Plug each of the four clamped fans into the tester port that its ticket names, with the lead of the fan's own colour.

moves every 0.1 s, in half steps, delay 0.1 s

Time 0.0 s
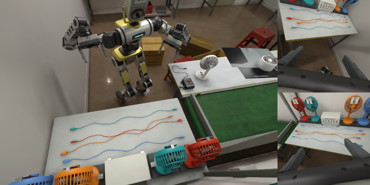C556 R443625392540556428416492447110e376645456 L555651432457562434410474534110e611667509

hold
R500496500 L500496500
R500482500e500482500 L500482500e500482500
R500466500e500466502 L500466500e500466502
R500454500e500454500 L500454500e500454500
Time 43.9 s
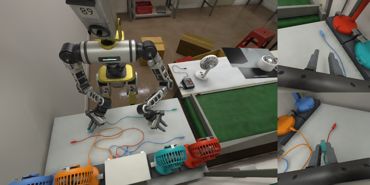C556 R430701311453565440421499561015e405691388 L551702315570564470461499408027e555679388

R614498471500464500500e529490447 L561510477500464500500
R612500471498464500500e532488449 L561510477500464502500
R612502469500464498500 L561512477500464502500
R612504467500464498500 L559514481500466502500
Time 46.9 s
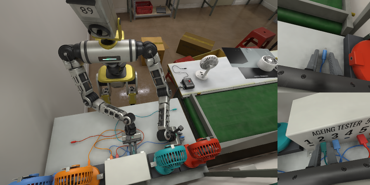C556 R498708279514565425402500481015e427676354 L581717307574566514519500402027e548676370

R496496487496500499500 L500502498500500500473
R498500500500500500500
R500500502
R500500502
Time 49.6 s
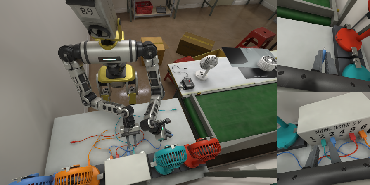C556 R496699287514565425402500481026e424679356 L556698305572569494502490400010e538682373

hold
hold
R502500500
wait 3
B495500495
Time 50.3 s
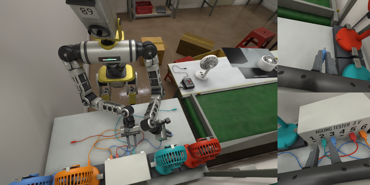C556 R496699287514565425402500481026e424679356 L556699305572569494501490400010e538682373

B483500483
B467501467
R497496504 L498498502 B455502455
B451502450
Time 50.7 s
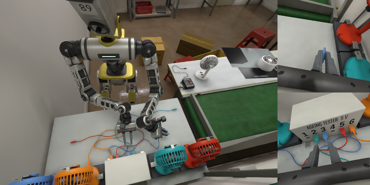C556 R487699294509565425401500488026e421679365 L548699308572569490495490401010e536682376

L498500500 B455502454
B466501465
B483501482
L502502498 B498500490
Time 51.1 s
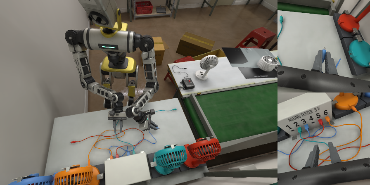C556 R472698310500565424400500500026e414679390 L533698316570569480482490402010e530682386

B506500484
B510500468
B512500453
L498500498 B514499441
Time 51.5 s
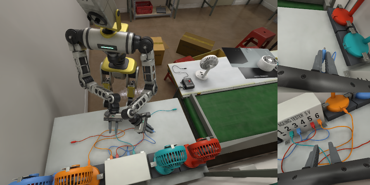C556 R463698307494565424400500507026e412679392 L525698309568569476476490404010e527682381

R498500500 B515499433
L496500499 B515499430
B515499431
B515499436
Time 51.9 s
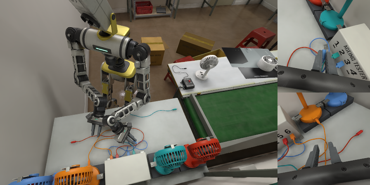C556 R434699303480565427404500527026e402679396 L496699292562569463457490410010e513682363

B513499445
L502500500 B510499457
B506500471
R502500500 L504500501 B503500486
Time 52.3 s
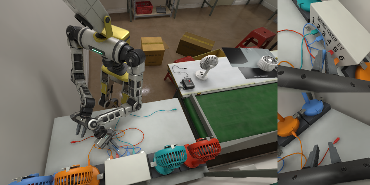C556 R413699303469565431409500542026e395679401 L471699283556569454444490418010e498682350

R504500499
hold
hold
hold
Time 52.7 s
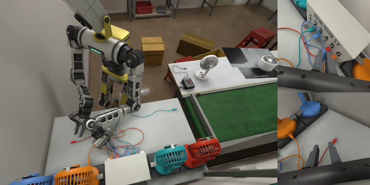C556 R411699303468565431410500543026e394679402 L470699283555569453442490419010e496682348

hold
R489500516500506500500 L482500499497508504500
R477500534500512500500 L458498498495518507500
R458502557500516502500 L427498498492524511500
R444502577500520502500 L403496495489528514500
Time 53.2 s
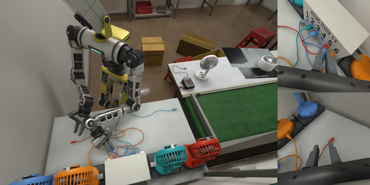C556 R409699307465565433412500547026e393680404 L466699283550569448438487423010e496682349

R440504586498520500500 L393498495489532514500
R440502586498522502500 L393498495489532514500
R438502586500522502500 L394498492489532514500
R438502586500522502500e476514569 L392500491489532514500
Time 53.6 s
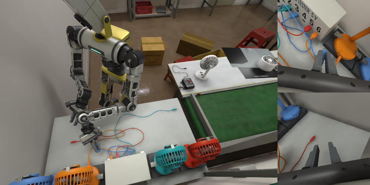C556 R397699325455564438419500559026e386685418 L444698282530569434424475440010e489682349

R438502588500522502500e478512571 L392502489489532514500
R438502588500522502500 L394504488489532514500
R438502586500522502500 L393506485489532514500
R438502586500522502500 L394508481489532514500
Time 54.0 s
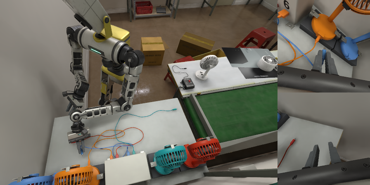C556 R384699344445563445430500571026e381687433 L420698279506564424416463461010e481680349

R440504586500522500500 L397510474491528513500
R440502586500522500500 L405516467494520511500
R443502583500520502500 L421528454497512507500
R446502577500520502500 L442538444
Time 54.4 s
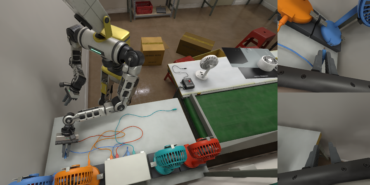C556 R371700362437563455442500581026e374686449 L398701274486559420414453481010e472675346

R460502557500518502500 L471534452
R475500536500514502500 L492524466
R488500518500510500500 L504514480
R495500505500504500500
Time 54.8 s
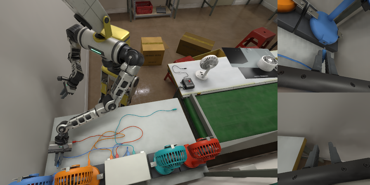C556 R362700375431562463453500588026e371682460 L390708264483558421414452483010e462666343

hold
hold
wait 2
L503502496
L505502493
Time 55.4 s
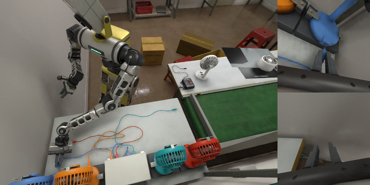C556 R361700376430562464454500589026e371682460 L390708263483558421414452483010e461666343

L504500491
L502500488
L503500484
L506500481
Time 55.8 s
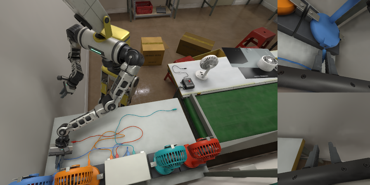C556 R361700376430562464454500589026e371682460 L391708261483558421414452483010e461665342

L511502474498498498500
L519506467499496496500
L517508475499496496500
hold
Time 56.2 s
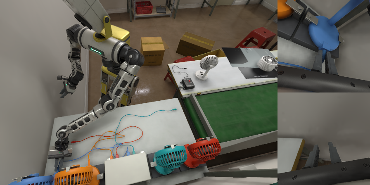C556 R361700376430561464454500589026e371682460 L391708258483558421414453483010e460662341

R501502496 L519508475
hold
hold
L511504488498498498500
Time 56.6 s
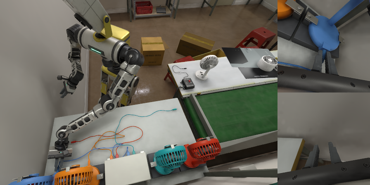C556 R361700376430562464454500589026e371682460 L391708258483559421414453483010e460663340

R500500498 L502502500
L502500502500500500500
L502500502500500500500
hold
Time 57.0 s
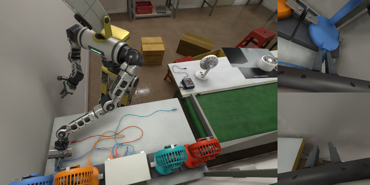C556 R361700376430562464454500589026e371682460 L391708258483558421413453484010e460663341

hold
L502500502500498500517
hold
hold
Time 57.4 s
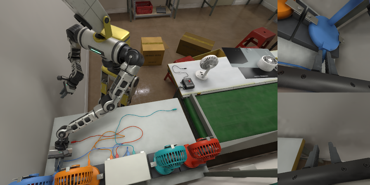C556 R361700376430562464454500589026e371682460 L392708258483558420414452483015e460663341

hold
L502492502
L507474507
L525466517
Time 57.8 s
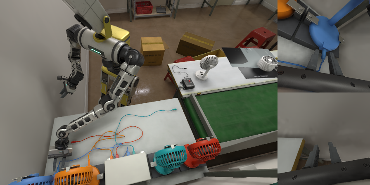C556 R361700376430562464454500589026e371682460 L392708259484558420414453483027e461664341

L555468529
R500500500 L580474538
L592482542
L597490545
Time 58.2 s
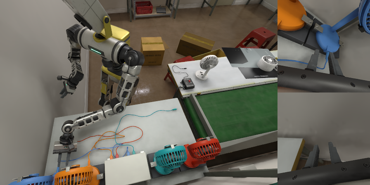C556 R361700376430562464454500589026e371682460 L400701263484558420414452483027e475673342

L601494546
L601498546e599530534
L601500548e599522538
L601502548500500498500e601510536
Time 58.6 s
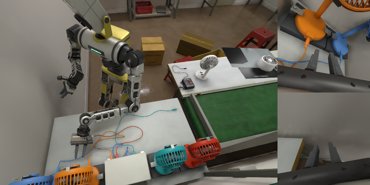C556 R361700376430562464454500589026e371682460 L424699275483558420414452483027e497681348

L601502548e605500537
L601504548500496498500e600494540
L601504548503490496500e586490541
L601504548505482495500
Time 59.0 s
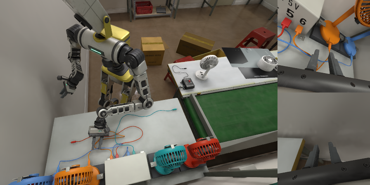C556 R361700376430562464454500589026e371682460 L445699286484558420413453483027e519682356

L601504548507474493500
L601506548508470491500
L601506548508468491500
L600506550508468491500
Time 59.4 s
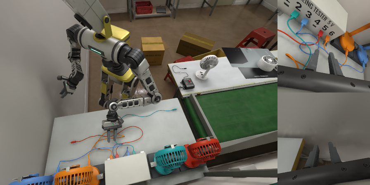C556 R361700376430562464454500589026e371682460 L467699296500562422415458467027e533679365

L602506550508468491500
L602508552508468491500
L600508552508468489500e539480550
L600506552508468489500
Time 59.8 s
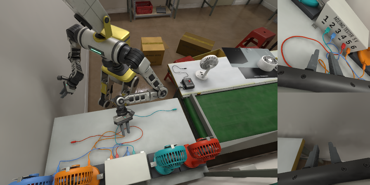C556 R361700376430562464454500589026e371682460 L488701307521566428423465446027e543675374

L600508552508468489500
L600508552508468491500
L600508552508468491500
L600508554508470489500
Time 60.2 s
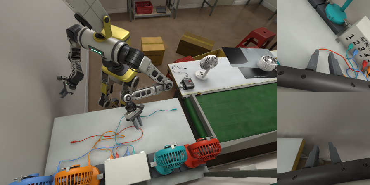C556 R361700376430562464454500589026e371682460 L510702319541568439436474428027e552669385

L597508556508470489500
L597508556508468491500
L597508556508468491500
L595508555508470491500e505468568
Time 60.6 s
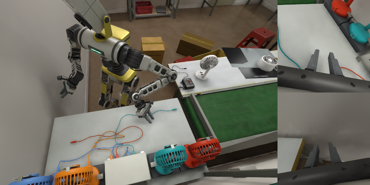C556 R361700376430562464454500589026e371682460 L531703330557568455452483414027e558659397

L593508555508470491500e481486586
L593506557508470489500e459502598
L594508559508470489500e443510593
L592510561508470491500e435516581
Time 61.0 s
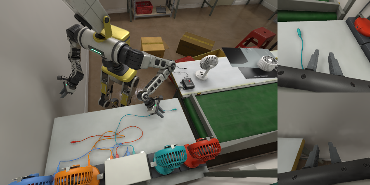C556 R361700376430562464454500589026e371682460 L552705343570566473472491404027e555655415

L586510562508470491500e430524566
L572510559508472491500e432532546
L548508546506476491500e442534523
L525506529503482493500e458530508
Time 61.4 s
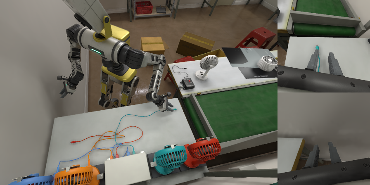C556 R361700376430562464454500589026e371682460 L571707356578563494494498400027e541660429

L508504512e478518500
hold
L498500498500500500500
hold
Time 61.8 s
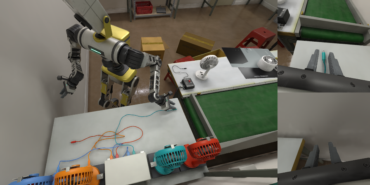C556 R361700376430562464454500589026e371682460 L574708360580560501502499400027e535664430

L500504498
L507512497
L511524496
L513536494502502500500
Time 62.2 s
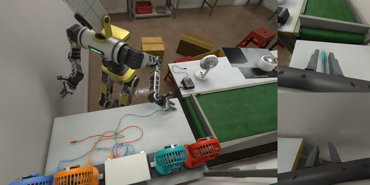C556 R361700376430562464454500589026e371682460 L574709360580560501502499400027e535664430

L511540494
L507530495
L502518498
L500508500
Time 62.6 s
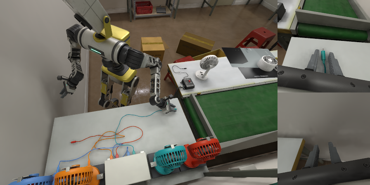C556 R361700376430562464454500589026e371682460 L577717358580560501501500400027e535666428

hold
L500502500500500502500
hold
hold
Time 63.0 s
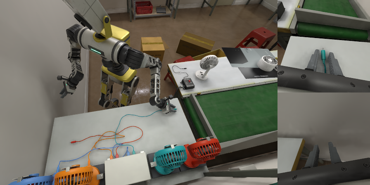C556 R361700376430562464454500589026e371682460 L577717358580560501501500400026e535666428

L500502500500500500473
hold
hold
hold
